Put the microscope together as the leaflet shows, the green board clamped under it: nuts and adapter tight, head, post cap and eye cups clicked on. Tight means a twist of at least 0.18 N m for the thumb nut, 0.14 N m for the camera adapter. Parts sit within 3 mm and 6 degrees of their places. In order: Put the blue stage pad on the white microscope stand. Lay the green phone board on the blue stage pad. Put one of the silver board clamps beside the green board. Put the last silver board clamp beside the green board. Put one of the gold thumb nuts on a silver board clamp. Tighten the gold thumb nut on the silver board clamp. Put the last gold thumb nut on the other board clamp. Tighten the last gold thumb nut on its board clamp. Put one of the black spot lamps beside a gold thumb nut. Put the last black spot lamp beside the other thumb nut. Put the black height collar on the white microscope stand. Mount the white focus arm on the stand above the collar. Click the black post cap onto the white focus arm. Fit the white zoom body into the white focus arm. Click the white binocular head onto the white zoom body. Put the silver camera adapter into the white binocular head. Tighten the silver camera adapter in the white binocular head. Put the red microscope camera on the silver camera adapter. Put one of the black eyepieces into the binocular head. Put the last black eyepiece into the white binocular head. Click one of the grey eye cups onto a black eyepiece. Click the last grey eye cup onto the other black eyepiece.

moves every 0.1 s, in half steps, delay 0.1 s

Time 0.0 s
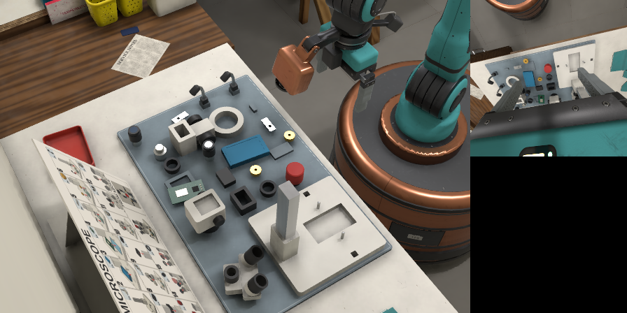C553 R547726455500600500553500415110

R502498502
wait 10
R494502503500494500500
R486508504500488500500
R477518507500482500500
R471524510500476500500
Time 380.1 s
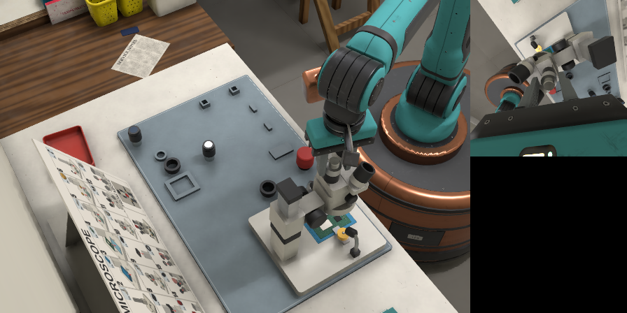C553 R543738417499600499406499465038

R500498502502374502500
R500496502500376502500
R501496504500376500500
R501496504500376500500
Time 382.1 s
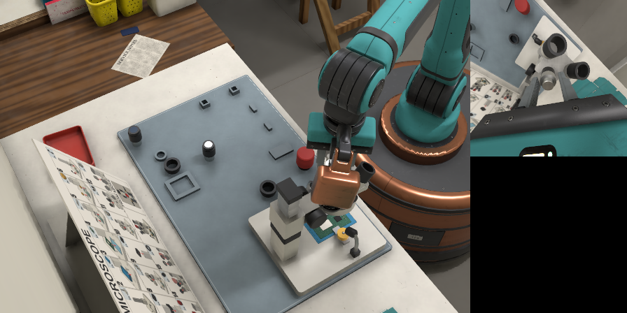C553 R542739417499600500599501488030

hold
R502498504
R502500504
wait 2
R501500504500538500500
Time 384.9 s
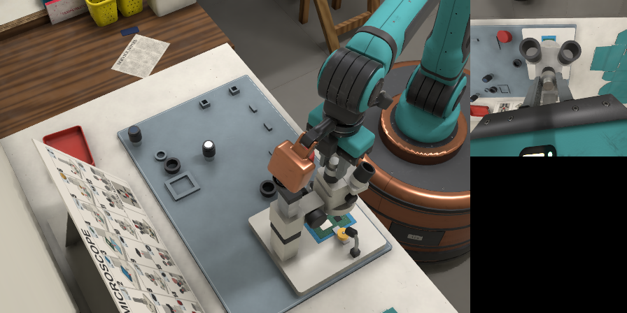C553 R542739417499600499569500427028

hold
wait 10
R502500504500538500500
R502500504500572498500
R502500504500570498500
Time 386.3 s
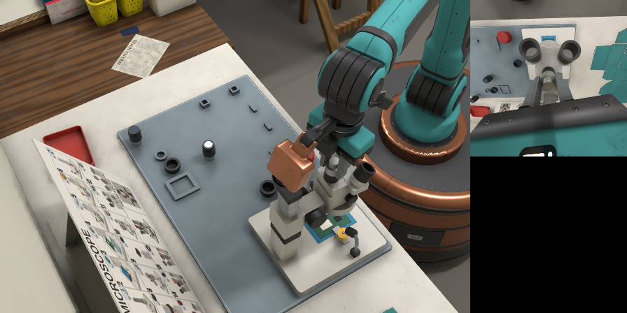C553 R542739417499600499565500424028

hold
hold
R502500504500502500500
hold
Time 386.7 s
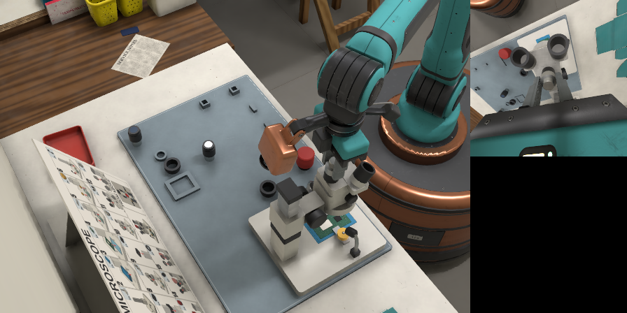C553 R542739417499600499540500408028

hold
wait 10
R502500502500528500500
R502498502500554500500
R504498501500552498500
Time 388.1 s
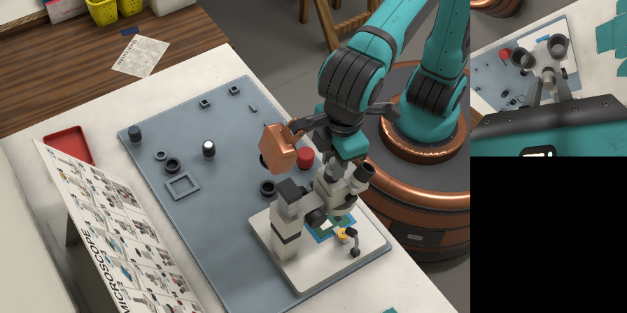C553 R542739417499600499537500407028

hold
R502498502500508500500
hold
hold
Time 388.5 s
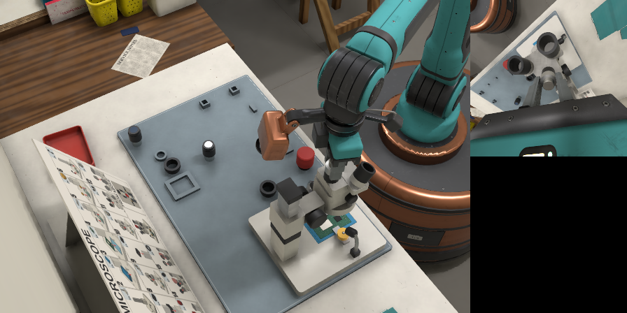C553 R542739417499600499515499401028

hold
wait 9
R502498504500528500500
R502498502500554498500
R502498502500552498500
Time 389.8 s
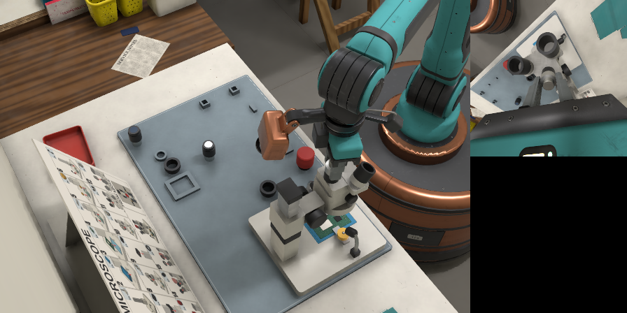C553 R542739417499600499511499401028

hold
R502498502500508500500
hold
hold
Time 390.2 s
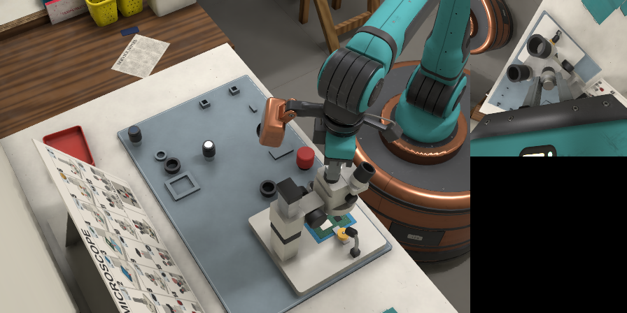C553 R542739417499600499489499401028

hold
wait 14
R502498502500540500500
R502498502500574498500
R502498502500572498500
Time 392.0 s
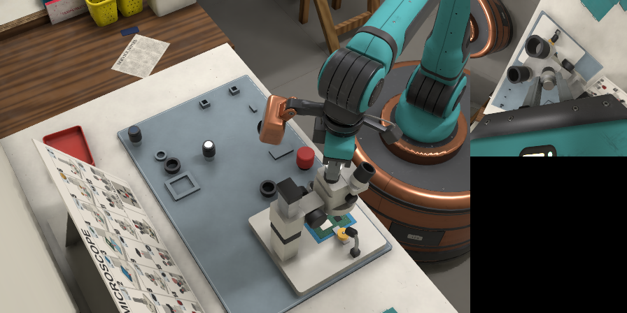C553 R542739417499600499477499403028

R502498502500540498500
R502498502500512500500
hold
hold
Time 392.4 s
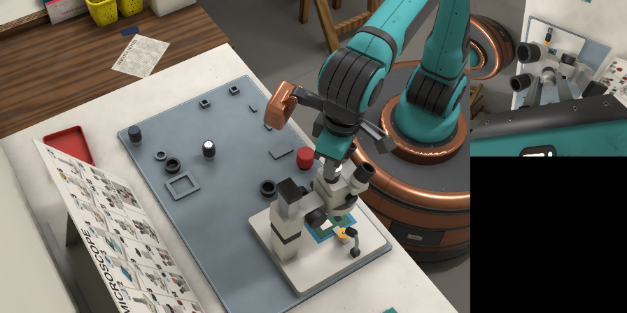C553 R542739417499600499454499411028

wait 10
R502498502500540498500
R502496500500576498500
R502496500500574498500
hold
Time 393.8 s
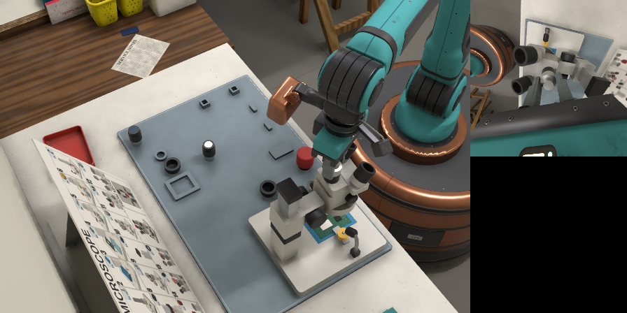C553 R542739417499600499437499422028

hold
hold
hold
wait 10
R502498502498542500500
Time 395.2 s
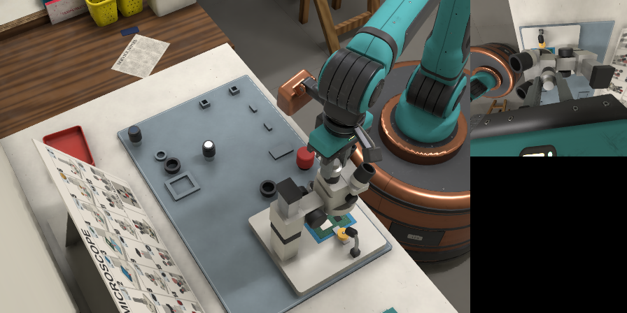C553 R542739417499600499425499434028

R502498504498576498500
R502498504498572498500
R502498502500540498500
hold
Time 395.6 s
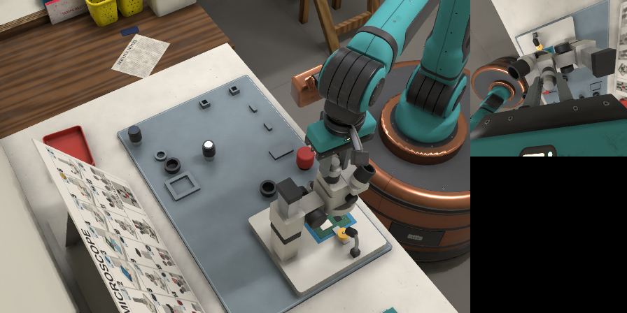C553 R542739417499600499408498461028

hold
hold
hold
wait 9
R502498502500540498500
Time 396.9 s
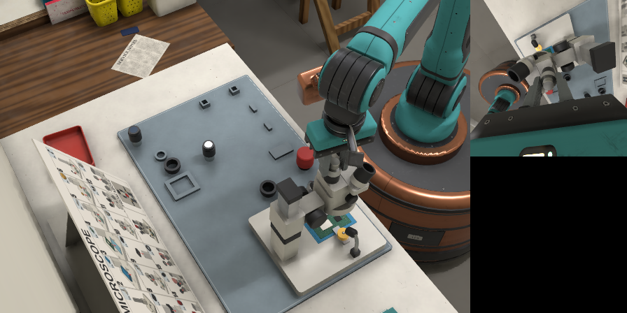C553 R542739417499600499406499466028

R502498502500574498500
R502498502500572498500
hold
R500498502500510498500
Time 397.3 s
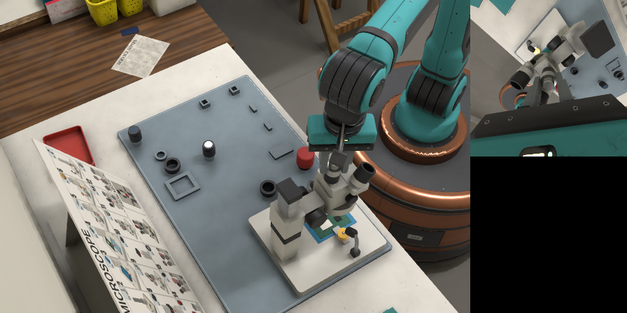C553 R542739417499600499400499500028

hold
hold
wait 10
R501496504500500500514
R501494504500496500510
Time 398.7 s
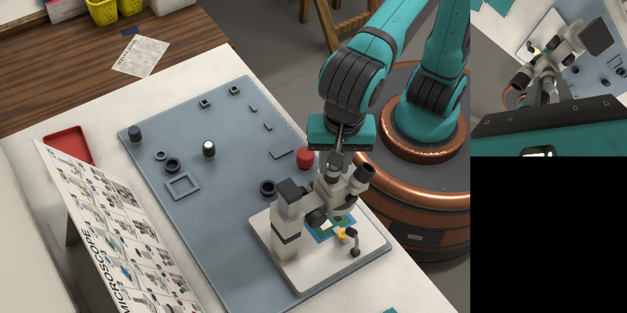C553 R542739417499600499400499501028

R501494504500470500500
R502496502500440500500
R502496502500408500500
R502496502500390500500
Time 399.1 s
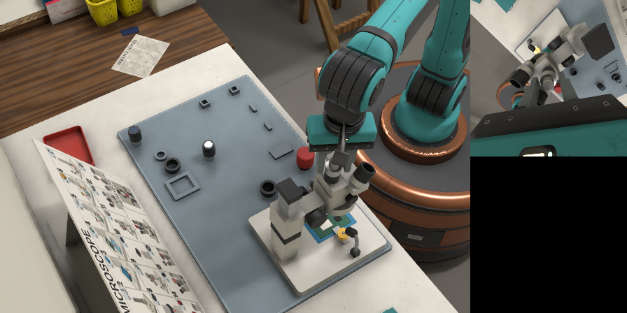C553 R542738417499600499401499486038

R501496504500380500500
R501498504500376502500
R500498502500376502500
R500498502500376502500
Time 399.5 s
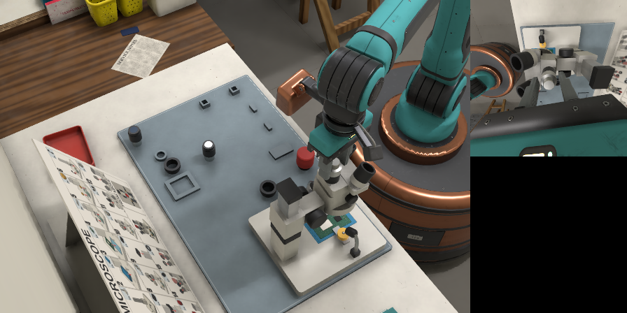C553 R542738417500600499433499426038

R500498502502376502500
R501498504500376502500
R502498504500376500500
R501498504500376500500
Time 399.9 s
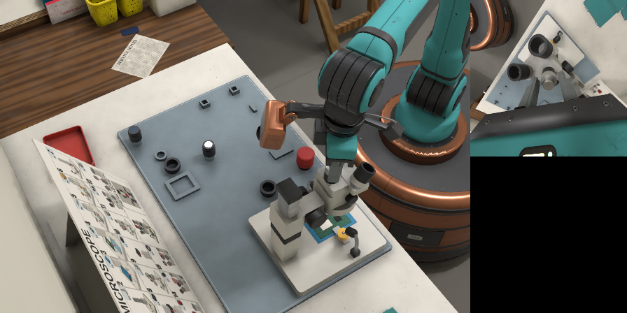C553 R542739417499600500503500400038

R500498502500376500500
R500498502500376502500
R502496502500376502500
R502496504500376502500
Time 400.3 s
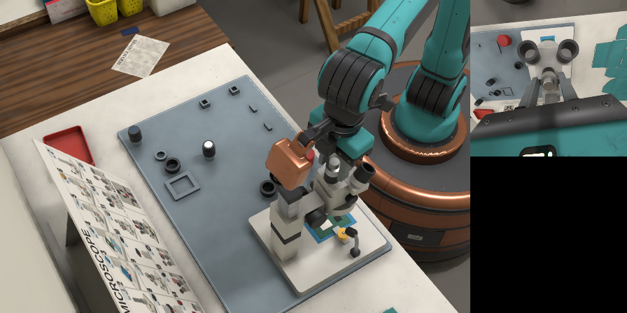C553 R542739417499600500571500429038

R500496502500376500500
R500498502500380500500
R500498502500398500500
R502498502500422500500
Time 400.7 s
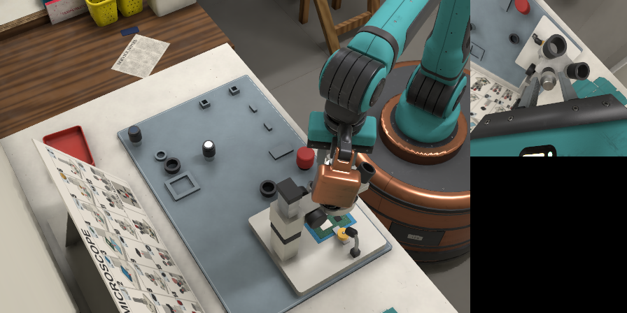C553 R542738417499600500600501497038

R502498504500454500500
hold
hold
hold
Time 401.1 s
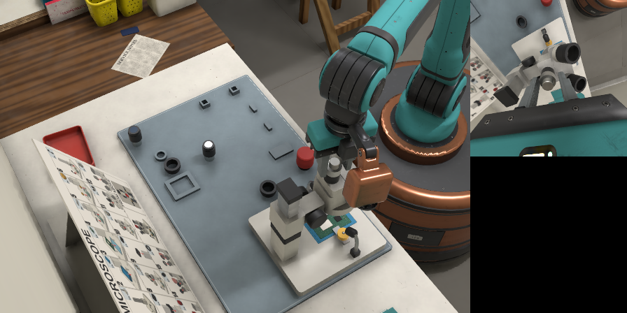C553 R542739417499600499594501533038

R500496502500500500462
hold
hold
hold
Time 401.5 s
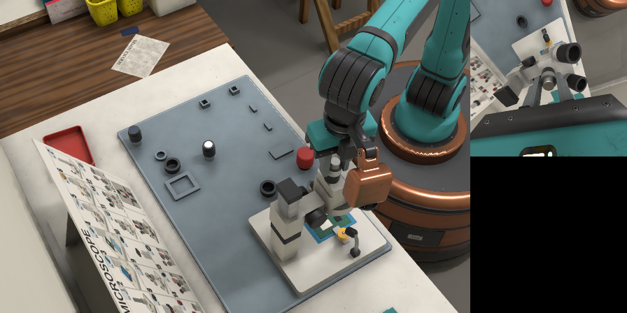C553 R542739417499600500594501533028

hold
R501498504
R501500504
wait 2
R501500504500542500500
R501500504500576500500
R501500504500574500500
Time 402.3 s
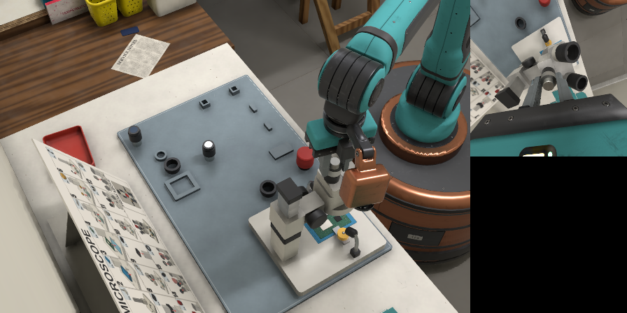C553 R542739417499600500598501522028

hold
hold
hold
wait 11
R501498504500542500500
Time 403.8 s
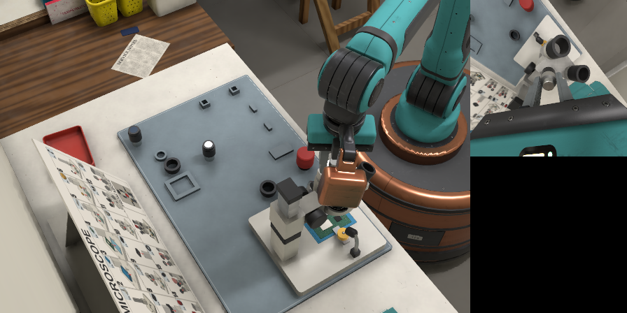C553 R542739417499600500600501497028

R501498506500576500500
R501498506500574500500
hold
R502498504
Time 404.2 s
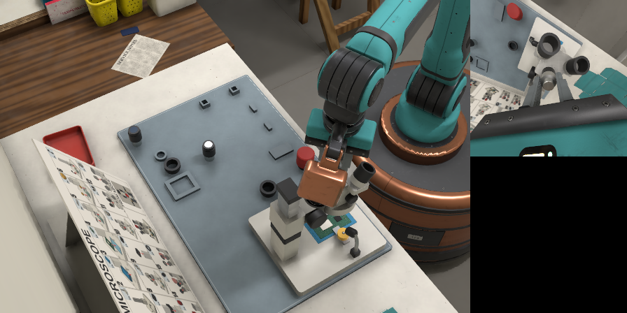C553 R542739417499600499594500466028

hold
hold
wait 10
R502498504500542500500
R501498504500576500500
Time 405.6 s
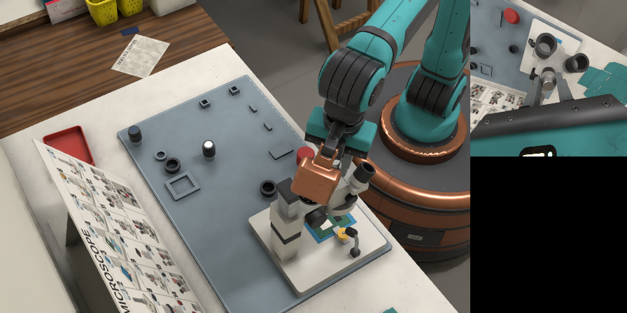C553 R542739417499600499592501462028

R501498504500572500500
R501498504500538500500
hold
hold
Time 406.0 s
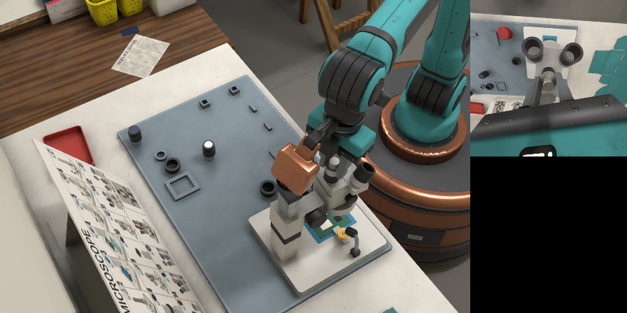C553 R542739417499600499573500432028

hold
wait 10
R502498504500542500500
R502498502500576498500
R502498502500574498500
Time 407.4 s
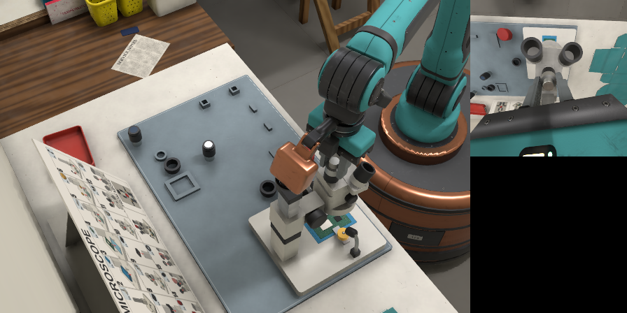C553 R542739417499600499569500428028

hold
hold
hold
hold
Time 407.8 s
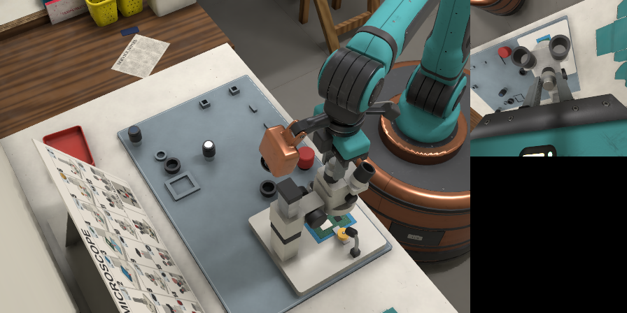C553 R542739417499600499543500410028

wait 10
R500498502500532500500
R500498502500558500500
R500498502500556500500
hold
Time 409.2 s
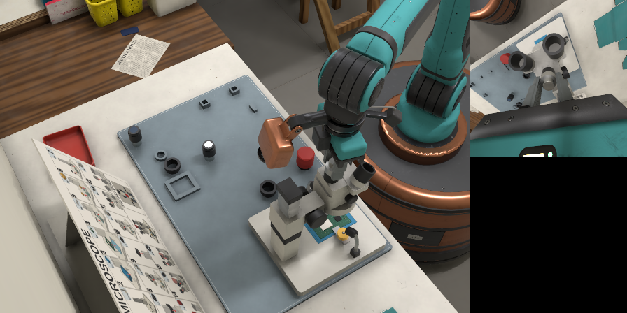C553 R542739417499600499523499403028

hold
hold
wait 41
R502498502500524500500
R502498502500544498500
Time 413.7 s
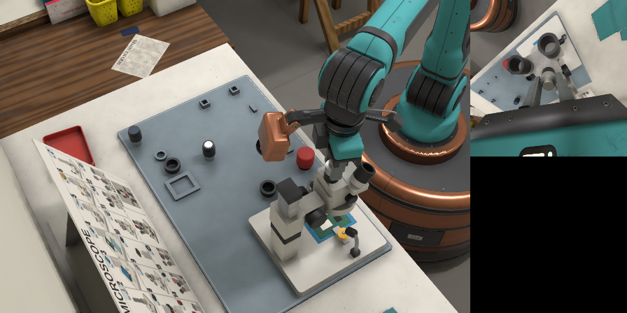C553 R542739417499600499516500401028

R502498502500542498500
hold
hold
R500498502500502500500
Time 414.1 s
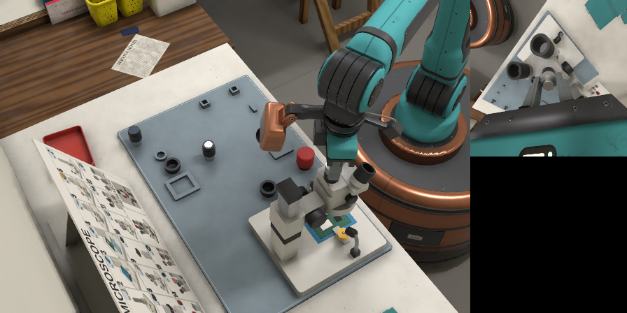C553 R542739417500600499496499400028

hold
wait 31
R502498502500512500500
R502498502500522500500
R502498502500522500500
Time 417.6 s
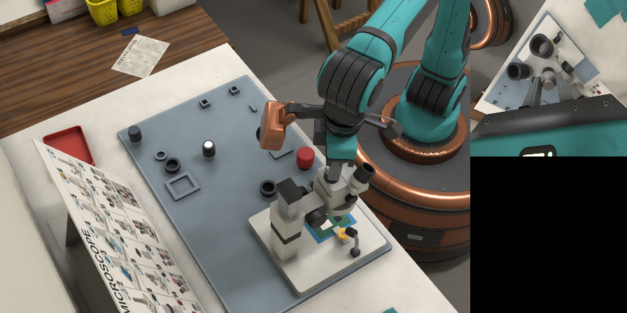C553 R542739417500600499493499400028

R502498504500514500500
hold
hold
hold
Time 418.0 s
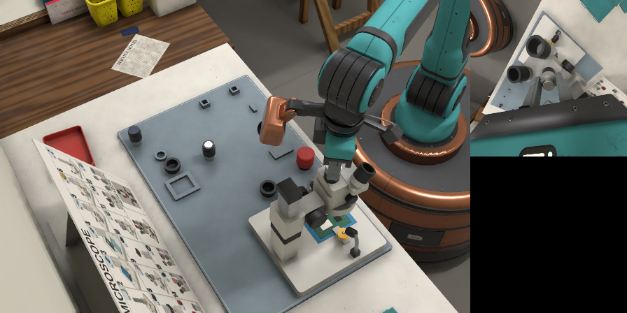C553 R542739417499600499485499401028

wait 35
R502498502500520500500
R502498502500536500500
R502498502500536500500
hold
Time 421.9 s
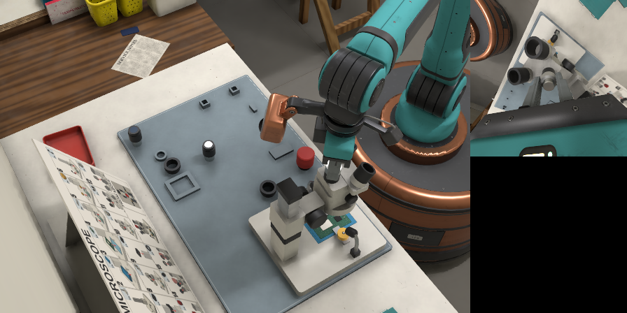C553 R543739417499600499476499403028

hold
hold
hold
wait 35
R500496502500502500514
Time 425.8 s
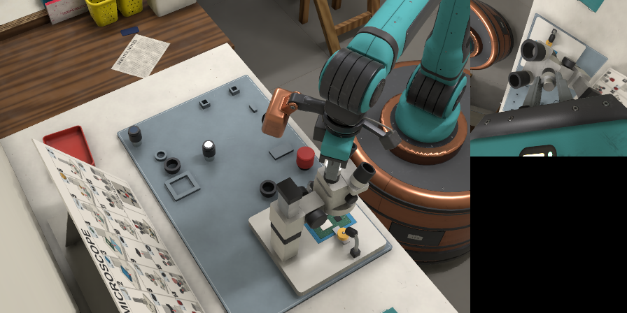C553 R543739417499600499468499405028

R500494502500494500511
R500496502500458500500
R500496502500416500500
R501498504500386500500
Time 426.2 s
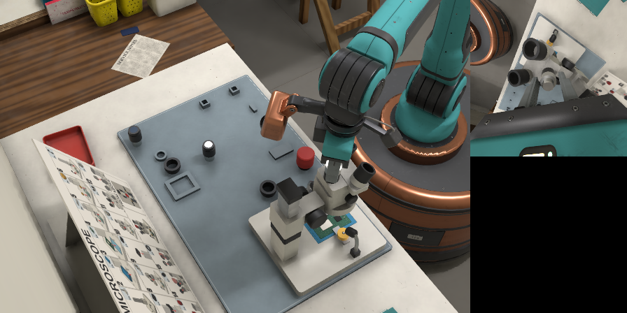C553 R543739417499600499481499402039

R501498504500384500500
R501504506500418502500
R499510506
R499516504500490500500
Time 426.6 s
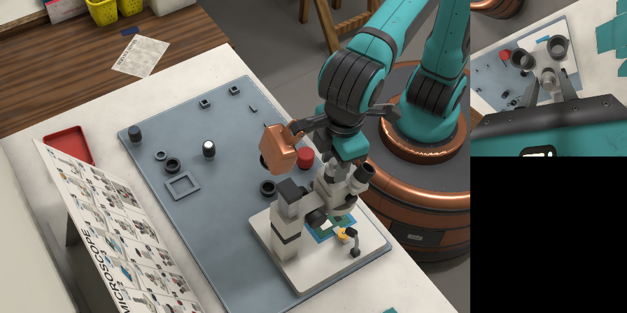C553 R542739417499600500541500409039

R498516502
R500512502
R500504502
hold
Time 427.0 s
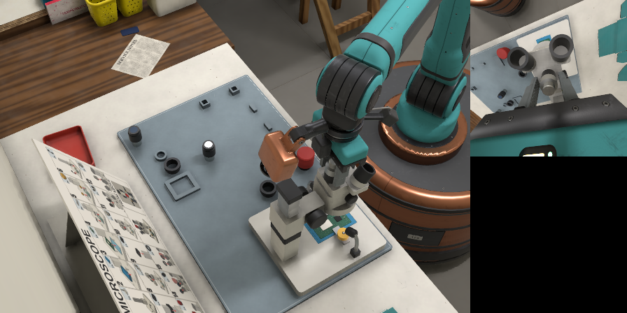C553 R542742417500600500542500409039

hold
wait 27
R501498504500500500461
R502498504
hold
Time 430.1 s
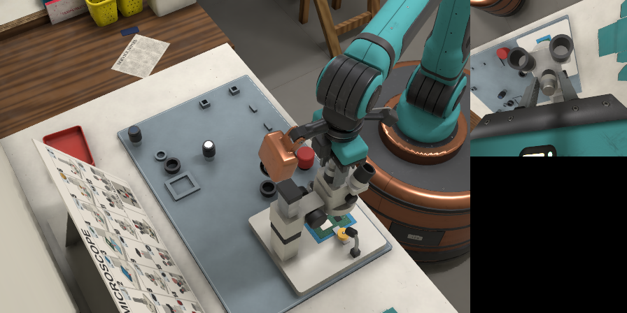C553 R542742417500600500542500409035

hold
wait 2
R502498502500494500500
R502496502500490500500
R502498502500486500500
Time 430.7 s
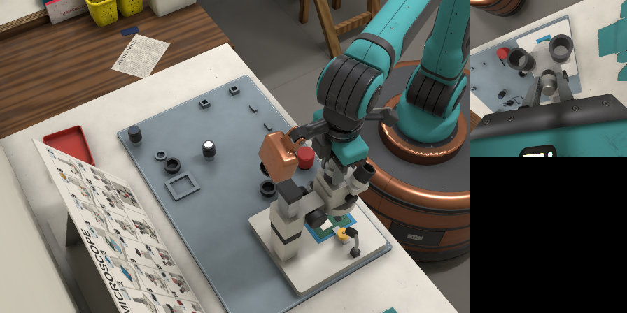C553 R542742417500600500543500410029

R502498504500486500500
hold
hold
hold
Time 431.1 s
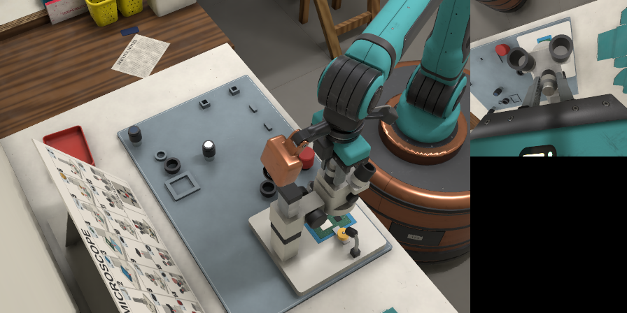C553 R542742417500600500549500413029

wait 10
R501498504500498500515
R501498504500498500510
hold
hold
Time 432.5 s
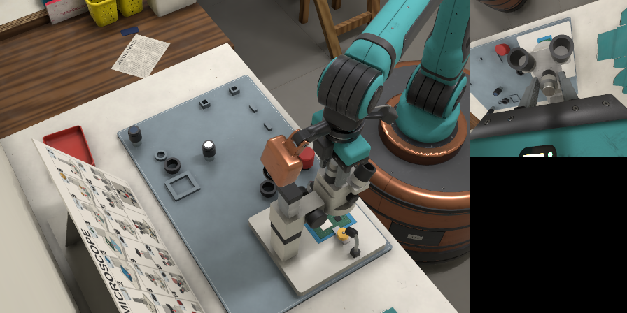C553 R542742417500600500550500413039

hold
hold
R500484502
R500468502500502500505
R500448502
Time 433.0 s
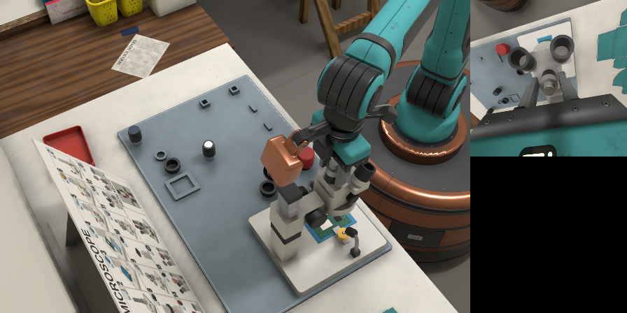C553 R542741417500600500550500413039

R501434504500502500504
R498428516500502498500
R494432533500504498503
R486456562500506498500
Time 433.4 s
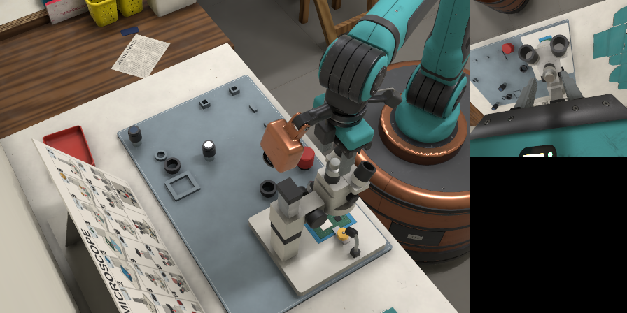C553 R542731418500600500549500413052

R479480585500508500504
R473498602500508500500
R473504606500508500500
R477516602502508500500
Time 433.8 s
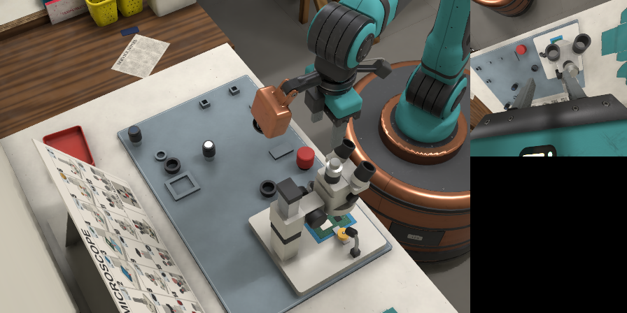C553 R538727432501600500545499411056

R480532597502508502503
R487554586502506502500
R496572577500506502500
R500584564
